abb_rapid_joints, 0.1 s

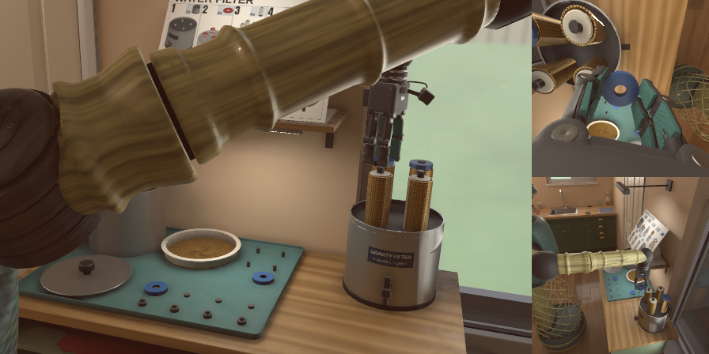R joints 127 49 44 86 -64 -77 -53, 813 -431 350, -1 1 -100, -97 23 1, 48. Torso joints 729. Base. Camera -293 -593 631, 89 33 -30, 36 -93 3
MoveAbsJ [127.3,49.1,44.2,86.1,-64.2,-77.2,-52.7], vmax, fine, tool0;
g_MoveTo 47.9;
Set_torso [729.2];
Set_base [0.0,0.0,0.0];

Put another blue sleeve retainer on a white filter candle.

MoveAbsJ [124.7,47.5,44.4,77.8,-63.3,-78.2,-58.7], vmax, fine, tool0;
g_MoveTo 37.5;
Set_torso [727.9];
